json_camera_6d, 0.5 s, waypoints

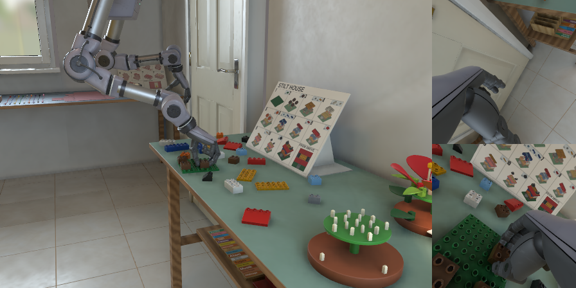R -41 62 1314, 0 96 27, 96 -7 28, 25, tips 15 25 124, 22 66 125, 5 65 124, -12 43 55, -28 40 51. L -209 -236 1934, -49 77 41, -87 -42 -26, 96, tips 15 12 123, 26 -105 124, 5 -106 125, -16 -106 122, -39 -101 104. Base. Camera 428, 0 -97 -26
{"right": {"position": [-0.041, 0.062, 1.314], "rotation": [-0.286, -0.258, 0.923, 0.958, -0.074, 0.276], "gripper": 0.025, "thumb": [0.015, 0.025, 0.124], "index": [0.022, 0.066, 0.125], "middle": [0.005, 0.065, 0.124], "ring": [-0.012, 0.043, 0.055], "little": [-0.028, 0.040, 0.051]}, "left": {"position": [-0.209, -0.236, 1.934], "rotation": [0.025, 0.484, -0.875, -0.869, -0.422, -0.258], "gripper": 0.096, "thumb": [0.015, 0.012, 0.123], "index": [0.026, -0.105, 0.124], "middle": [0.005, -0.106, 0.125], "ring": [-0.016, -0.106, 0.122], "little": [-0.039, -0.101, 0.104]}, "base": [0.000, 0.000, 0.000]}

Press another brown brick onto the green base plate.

{"right": {"position": [-0.041, 0.065, 1.314], "rotation": [-0.286, -0.255, 0.924, 0.958, -0.075, 0.276], "gripper": 0.010, "thumb": [0.020, 0.065, 0.107], "index": [0.020, 0.047, 0.118], "middle": [0.005, 0.048, 0.116], "ring": [-0.012, 0.043, 0.056], "little": [-0.028, 0.040, 0.051]}, "left": {"position": [-0.209, -0.236, 1.934], "rotation": [0.025, 0.483, -0.876, -0.869, -0.423, -0.258], "gripper": 0.096, "thumb": [0.015, 0.012, 0.123], "index": [0.026, -0.105, 0.124], "middle": [0.005, -0.106, 0.125], "ring": [-0.016, -0.106, 0.122], "little": [-0.040, -0.102, 0.103]}, "base": [0.000, 0.000, 0.000]}
